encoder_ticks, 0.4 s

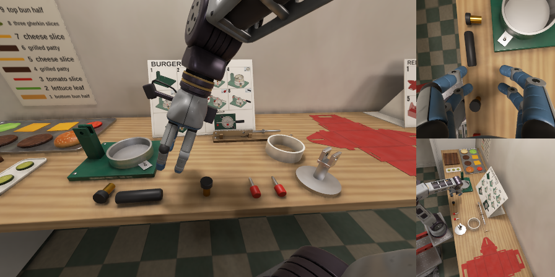R joints -9 -18 124 22 69 23, 605 137 88, 3 36 -93, 93 -34 -10, 56, tips 19 -40 147, 18 33 147, -18 31 147, -18 -33 147. Torso joints 176. Base. Head -21 31. Camera 332 158 291, 80 -31 -51, -36 -93 0
1940,1848,3463,2300,2832,2314,56,19,-40,147,18,33,147,-18,31,147,-18,-33,147,176,0,0,2048,1811,2400

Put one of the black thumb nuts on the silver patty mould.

2061,1796,3512,2372,2902,2061,36,19,-30,146,18,24,146,-18,23,146,-18,-24,146,176,0,0,2048,1811,2400
